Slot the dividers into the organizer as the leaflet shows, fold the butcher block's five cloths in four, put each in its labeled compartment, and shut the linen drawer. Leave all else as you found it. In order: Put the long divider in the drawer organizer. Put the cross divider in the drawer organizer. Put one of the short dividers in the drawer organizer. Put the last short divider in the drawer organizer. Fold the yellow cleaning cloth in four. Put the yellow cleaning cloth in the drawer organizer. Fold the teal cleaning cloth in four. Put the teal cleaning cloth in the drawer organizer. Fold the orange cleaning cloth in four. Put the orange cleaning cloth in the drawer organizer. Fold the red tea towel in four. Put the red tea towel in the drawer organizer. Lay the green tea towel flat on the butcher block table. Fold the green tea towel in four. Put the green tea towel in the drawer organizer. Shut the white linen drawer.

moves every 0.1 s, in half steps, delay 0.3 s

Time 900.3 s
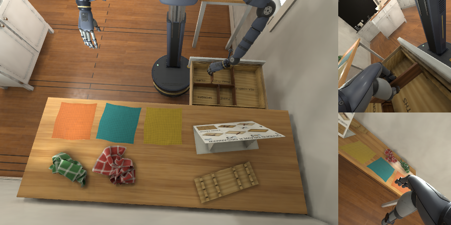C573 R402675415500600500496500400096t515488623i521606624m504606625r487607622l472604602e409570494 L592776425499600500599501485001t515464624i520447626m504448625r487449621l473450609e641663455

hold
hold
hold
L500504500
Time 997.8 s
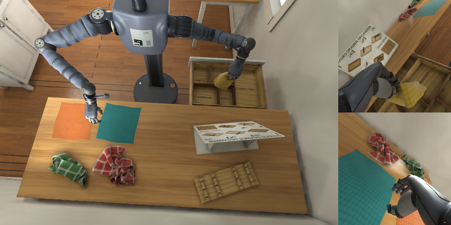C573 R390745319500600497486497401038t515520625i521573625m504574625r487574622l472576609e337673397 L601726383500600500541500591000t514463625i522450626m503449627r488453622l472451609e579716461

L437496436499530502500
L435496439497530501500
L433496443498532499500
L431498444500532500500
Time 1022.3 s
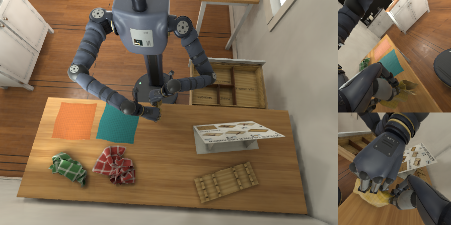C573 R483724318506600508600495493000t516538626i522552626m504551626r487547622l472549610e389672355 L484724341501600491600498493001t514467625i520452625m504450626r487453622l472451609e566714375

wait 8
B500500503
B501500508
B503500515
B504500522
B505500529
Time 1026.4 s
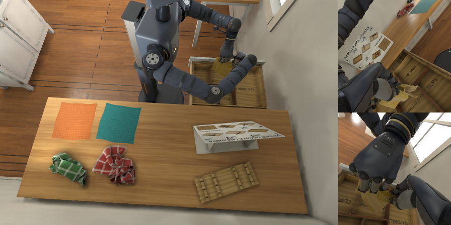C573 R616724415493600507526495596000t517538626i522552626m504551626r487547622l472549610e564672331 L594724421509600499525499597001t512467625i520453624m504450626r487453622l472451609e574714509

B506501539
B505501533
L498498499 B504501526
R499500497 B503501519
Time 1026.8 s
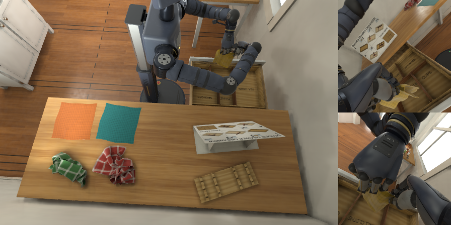C573 R620724431492600506513495599000t517538626i522552626m504551626r487547622l472549610e577672340 L597724434509600500512499599001t512467625i520453624m504450626r487453622l472451609e567714518

B502501513
L499500497
hold
hold
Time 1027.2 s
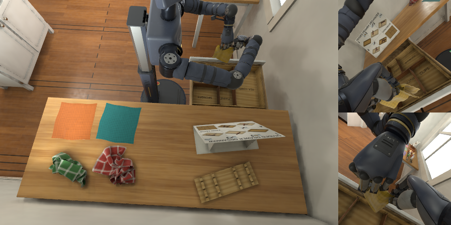C573 R620724442492600505505495600000t517538626i522552626m504551626r487547622l472549610e585672347 L597724443509600501504499600001t512467625i520453624m504450626r487453622l472451609e561714524

hold
hold
B500500500
hold
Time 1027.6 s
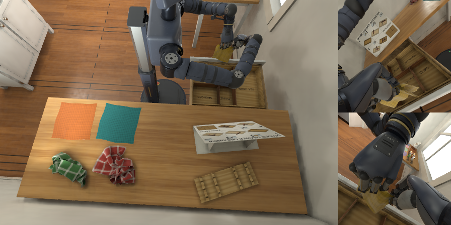C573 R620724443492600506504495600000t517538626i522552626m504551626r487547622l472549610e586672348 L597724443509600501503498600001t512467625i520453624m504450626r487453622l472451609e560714524

hold
hold
hold
hold
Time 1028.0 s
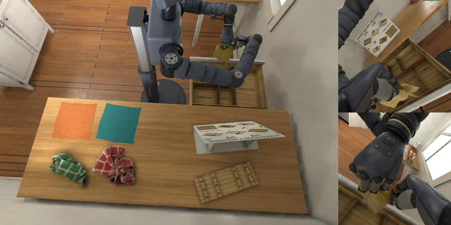C573 R620724443492600506504495600000t517538626i522552626m504551626r487547622l472549610e586672348 L597724443509600501503498600001t512467625i520453624m504450626r487453622l472451609e560714524

hold
R503506507 L503506507
R507512514 L507512514
R509516523 L510516524
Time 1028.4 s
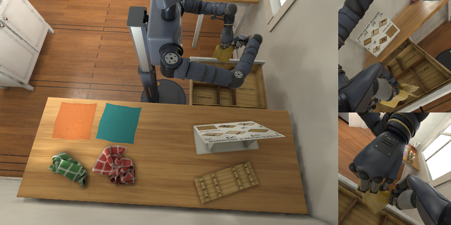C573 R620724443492600506504495600000t517538626i522552626m504551626r487547622l472549610e586672348 L597724443509600501503498600001t512467625i520453624m504450626r487453622l472451609e560714524

R511520527500502500500 L512520529
R515524532 L514524533500502500500
R517528536 L517528536
R518532538 L518532538
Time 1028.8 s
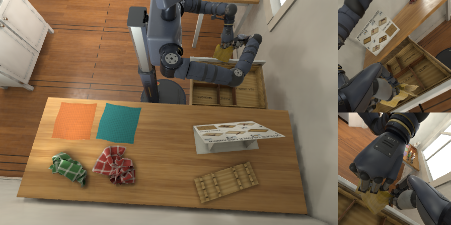C573 R622728447492600506504495600000t517538626i522552626m504551626r487547622l472549610e587674353 L599728448509600501503498600001t512467625i520453624m504450626r487453622l472451609e557714527

R519534537 L518534538
R515538532501502498500 L514538533500502500500
R510542524 L510542524
R505546513e498520528 L505546513
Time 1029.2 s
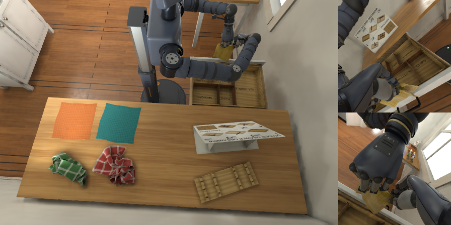C573 R625733454492599506505495600000t517538626i522552626m504551626r487547622l472549610e587678361 L602733455508600501504499600001t512467625i520453624m504450626r487453622l472451609e553714530

R504548505 L503550507
R501550496 L501550496
R499550487 L498548484
R500544476 L498544474
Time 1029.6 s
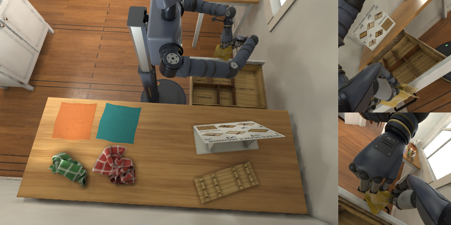C573 R628743458492600506505494600000t517538626i522552626m504551626r487547622l472549610e586683368 L604743459508600501505499600001t512467625i520453624m504450626r487453622l472451609e549716532

R499540466 L498542467
R498538460 L497538462
R498538460 L498538460
R498538460 L498538460
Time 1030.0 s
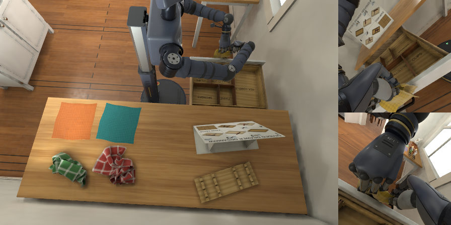C573 R627753455492600506505494600000t517538626i522552626m504551626r487547622l472549610e585689368 L604753456508600501505499600001t512467625i520453624m504450626r487453622l472451609e547720530

R496536459 L496536459
R497536457e495512472 L496536459
R499534456 L497534457
R497534457499500502500 L497534457
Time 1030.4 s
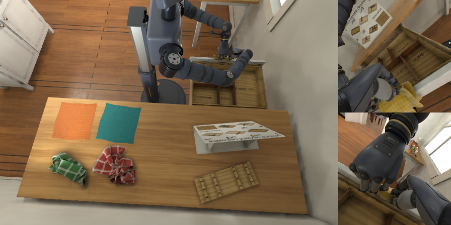C573 R627761446492600506505494600000t517538626i522552626m504551626r487547622l472549610e583694362 L604761447508600501505499600001t512467625i520453624m504450626r487453622l472451609e548724525

R497536457 L497534457
R499536458 L497536457
R498538460 L498536460
R497540462 L497538462
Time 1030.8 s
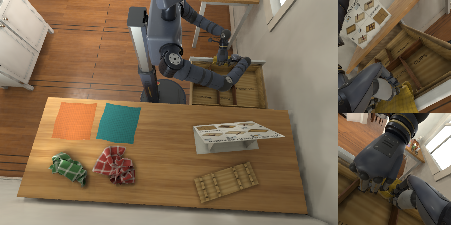C573 R626769437492599506505495600000t517538626i522552626m504551626r487547622l472549610e582697356 L603769438508600501505498600001t512467625i520453624m504450626r487453622l472451609e549728518

R497542464 L497540464
R497542464 L497542464
R497542464 L497542464
R499540466 L496540466
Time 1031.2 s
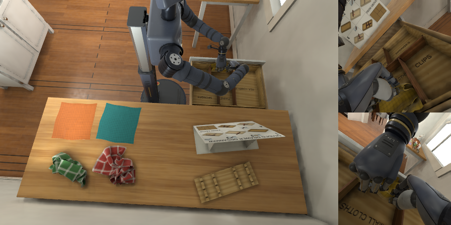C573 R626777429492599506505495600000t517538626i522552626m504551626r487547622l472549610e579702351 L603777430508600501505498600001t512467625i520453624m504450626r487453622l472451609e549732511

R500534468 L498536467
R497530472 L499530473
R498526474e494506494 L498524474
R499520480 L499520480
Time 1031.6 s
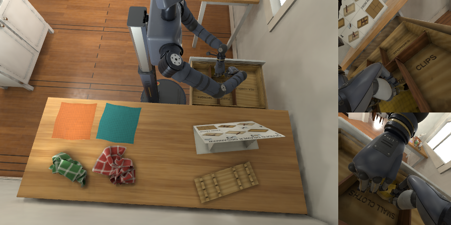C573 R626786421492599506506495600000t517538626i522552626m504551626r487547622l472549610e576707349 L602786422508600501505498600001t512467625i520453624m504450626r487453622l472451609e549735504

R501514484 L498514484
R499512487 L498512489
R499510490 L498510489
R499506494
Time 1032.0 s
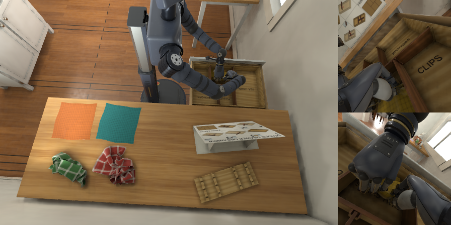C573 R625791416492599506505495600000t517538626i522552626m504551626r487547622l472549610e574709348 L602791417508600501505498600001t512467625i520453624m504450626r487453622l472451609e550737499

R499502497
Rt499515495i498489496m501496498
Rt499512496i498491497m500497498
L500500500
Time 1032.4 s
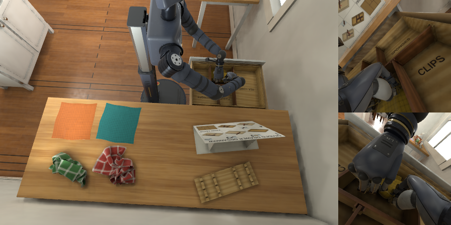C573 R625792414492599506505495600000t517538626i522552626m504551626r487547622l472549610e574710348 L602793415509600501505499600001t512467625i520453624m504450626r487453622l472451609e550737497

Rt499512496 Li500508497
Rt499507498i499497499m501502500r500505500l499504500 Lt504489496i501502499m500500498r500496501l499495501
Rt499497499i500507501m501510500r500510500l498510501 Lt503498499i501489502m500490500r499486501l499489501
Rt499491499i500513500m501512500r500521502l499517500 Lt503505500i500482502m500488500r500485500l500483500
Rt499489499i500515499m500513500r500516501l500518500 Lt502507500i500481501m500487499r501489499
Ri500513499r500510499l501513499 Li500486499m500491499r501491499l501493499
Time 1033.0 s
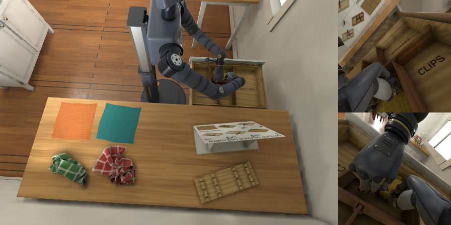C573 R625793414492599506505495600000t516537626i521552626m504552626r487549622l472551609e573710348 L602793416509600501505499600001t513467624i521453625m504449626r487450622l472449610e550737497

Rt500496500i500505499l501505499 Lt500503500i500494499m500495500r501495500l501495500
Lr500497500
Rt500501500l500499500 Li500501500l500498500
Rl500499500
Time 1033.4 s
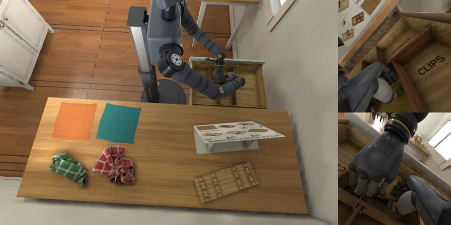C573 R625793414492599506505495600025t515527625i521568626m504566626r487566622l472570609e573710348 L602793416508600501505499600024t515473624i521434626m504435625r487435621l472434609e550737497

Lm500499500
R499500502
L499500502
R501498503 L501498503
R501496503 L501494503
R501490503 L501490503
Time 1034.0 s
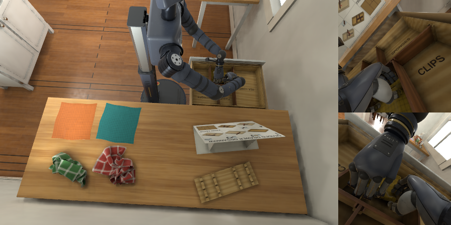C573 R625793414492599506505495600024t515528625i521567626m504567626r487567621l473569609e574710348 L602793416508600501505499600024t515473624i521434626m504434625r487433621l473431609e549737497

R499486502 L501486503m500501500
R499478502 L501478503
R501470503 L499470502
R501458503 L499460502
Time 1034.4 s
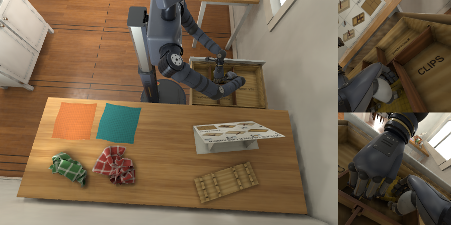C573 R625792415492599506505495600024t515528625i521567626m504567626r487567621l473569609e574710348 L602792416508600501505499600025t515473624i521434626m504433625r487433621l473431609e550737498

R502450501 L501450503
R507440500 L502440501
R514434500e514460483 L500434500
R524434500e517458492 L500434500
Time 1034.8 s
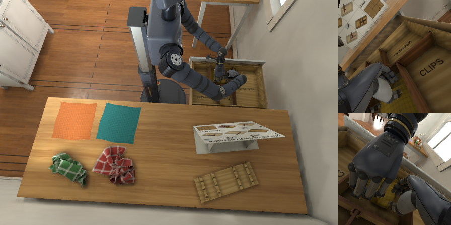C573 R625785415492599506506495600024t515528625i521567626m504567626r487567621l473569609e575707344 L602785417509600501505499600024t515473624i521434626m504434625r487433621l473431609e550736499

R530440498500500500500 L500442500
R527454499 L500454500
R520468499 L500468500
R510484499 L500482500
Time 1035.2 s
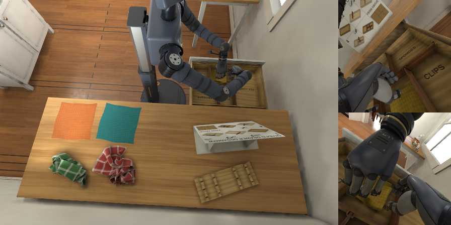C573 R628772415492600506505495600024t515528625i521567626m504567626r487567621l473569609e577699341 L602772417509600501505499600024t515473624i521434626m504434625r487433621l473431609e554734501

hold
hold
hold
hold
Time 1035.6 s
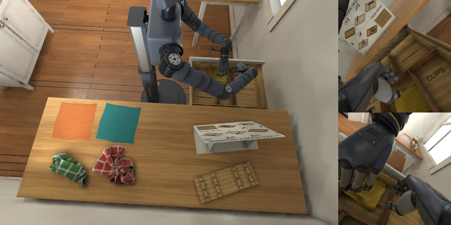C573 R633765415492600506506495600024t515528625i521567626m504567626r487567621l473569609e579695342 L602765417509600501505499600024t515473624i521434626m504434625r487433621l473431609e556732502

R496488502t500496500i500503500m500503500r500503500l500503500 L498488503t500504500i500496500m500496500r500496500l500496500
R493474503t500493500i500507500m500507500r500507500l500507500 L496474509t500507500i500493500m500493500r500493500l500493500
R489460505i500506500 L494458516t500506500
R487450508 L492448519m500496500
R483436510e505460479 L490434525
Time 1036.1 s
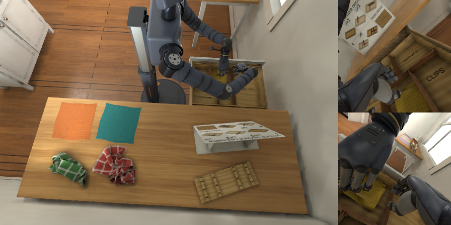C573 R632763416492600506505495600027t515526625i521568626m504568626r487569621l473571609e579695341 L602763417509600501505499600028t515475624i521432626m504432625r487431621l473429609e556732502

R479428513e505454479 L488426533
R477424516e503454481 L484424538e508480524
R474426517 L483428539
R478436514 L484438535
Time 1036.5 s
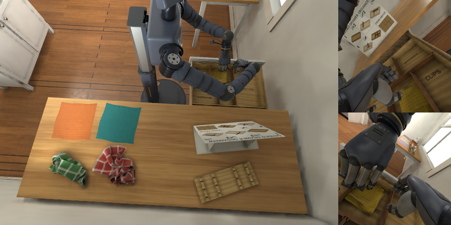C573 R629751417492600506506495600037t515521625i521573626m504574626r487574621l473576609e580689337 L600751422509600501505499600038t515479624i521427626m504427625r487426622l473425609e558729506

R481448514 L487450530
R486462510 L490464525
R490472508 L494474520
R495484504 L496486509
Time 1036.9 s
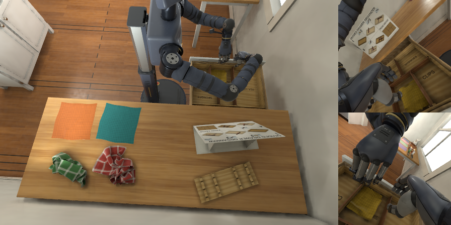C573 R625737421492600506506495600037t515521625i521573626m504574626r487574621l473576609e580680334 L597736430509600501505499600038t515479624i521427626m504427625r487426622l473425609e559724512

R497494501
hold
R500500500 L500500500
hold
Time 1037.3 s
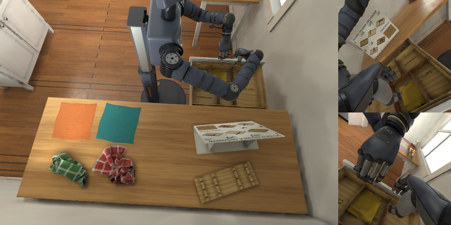C573 R623732422492600506506495600037t515521625i521573626m504574626r487574621l473576609e580677333 L595732433509600501505499600038t515479624i521427626m504427625r487426622l473425609e560722515

B499500497
B498500491
B497500483
B497500475
L498500496 B495500469
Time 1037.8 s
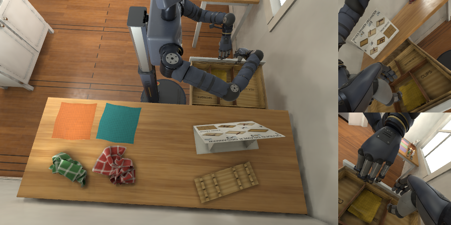C573 R623732422492600506506495600037t515521625i521573626m504574626r487574621l473576609e580677333 L595732433508600501505499600038t515479624i521427626m504427625r487426622l473425609e560722515

R499500497 L499500497 B494500463
B493500457
L498498499 B492500451
B490500445
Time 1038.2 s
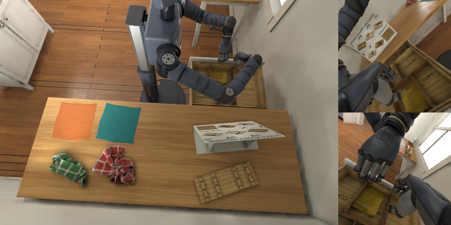C573 R620732411492600506514495599037t515521625i521573626m504574626r487574621l473576609e569677325 L594732424508600500513499599038t515479624i521427626m504427625r487426622l473425609e566722508

B490501440
R498498499 B489501435
B489501431
R498500499 B488501427
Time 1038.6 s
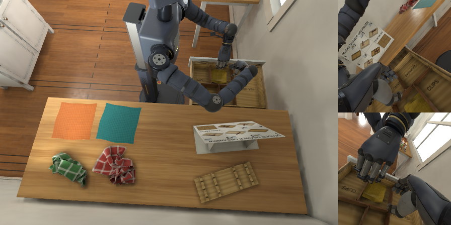C573 R615732395493600507526495596037t515521625i521573626m504574626r487574621l473576609e554677316 L590732411508600499526499597038t515479624i521427626m504427625r487426622l473425609e573722498

B487501423
L498500499 B486501421
B486501418
B486501416
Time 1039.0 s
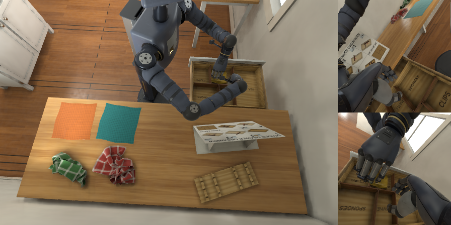C573 R601732370495600508545495589037t515521625i521573626m504574626r487574621l473576609e526677306 L581732392508600498545499589038t515479624i521427626m504427625r487426622l473425609e582722481

B486501415
B486501415
B486501414
B486501414
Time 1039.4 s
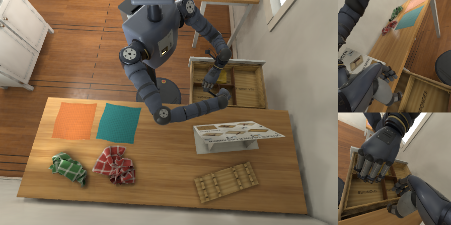C573 R579732346497600509566495575037t515521625i521573626m504574626r487574621l473576609e491677302 L565732371507600496565499576038t515479624i521427626m504427625r487426622l473425609e587722458

B486501415
B486501417
B486501419
B486501422
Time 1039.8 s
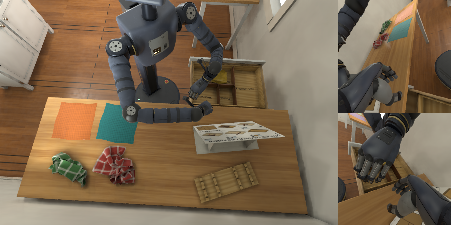C573 R551732327500600510583495556037t515521625i521573626m504574626r487574621l473576609e455677306 L543732355506600494582498557038t515479624i521427626m504427625r487426622l473425609e587722433

B487501425
B488501429
B489501433
B490501438
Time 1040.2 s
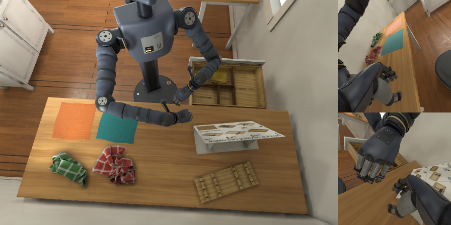C573 R520732316502600510594495535037t515521625i521573626m504574626r487574621l473576609e422677319 L520732345504600493594498535038t515479624i521427626m504427625r487426622l473425609e580722410

B491501442
B491501448
L502500501 B492501454
R502498501 B493501461
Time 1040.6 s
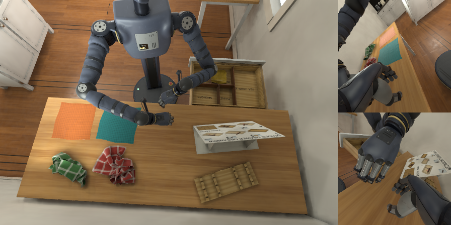C573 R493732313504600509599495515037t515521625i521573626m504574626r487574621l473576609e397677336 L499732341503600492599498516038t515479624i521427626m504427625r487426622l473425609e571722393

B495501466
R503500499 L503500499 B496501473
B497501479
B497501487
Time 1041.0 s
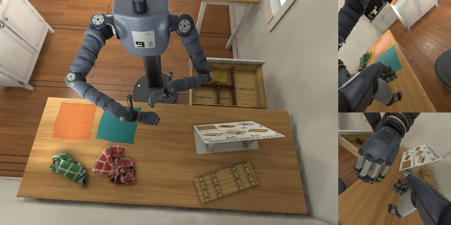C573 R474732314505600508600495501037t515521625i521573626m504574626r487574621l473576609e383677350 L484732342502600492600498501038t515479624i521427626m504427625r487426622l473425609e563722382

R503500499 B499501493
hold
R503500499 L503500499
hold
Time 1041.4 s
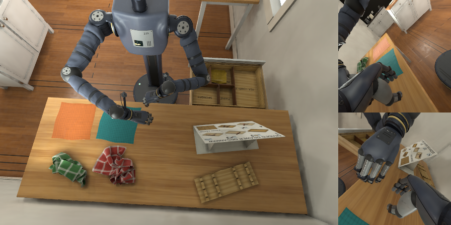C573 R466732315506600508600495494037t515521625i521573626m504574626r487574621l473576609e377677357 L477732342501600492600498495038t515479624i521427626m504427625r487426622l473425609e559722378

hold
hold
R487500501500504500500 L497500498500496500500 B500500500
R471502500499508502500 L496502492502492501500
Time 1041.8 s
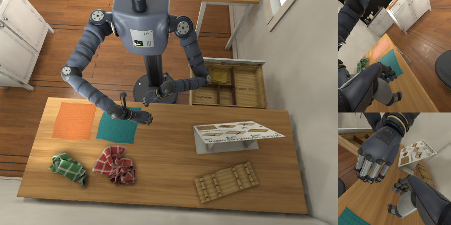C573 R466732315506600508600495494037t515521625i521573626m504574626r487574621l473576609e377677358 L477732342501600492600499495038t515479624i521427626m504427625r487426622l473425609e559722377

R454502500499512502500 L492504487502488501500
R443502503499514502500 L490506483502484501500
R427504504501518503500 L486506481502478501500
R417506505501522503500e438488538 L484508477502476501500
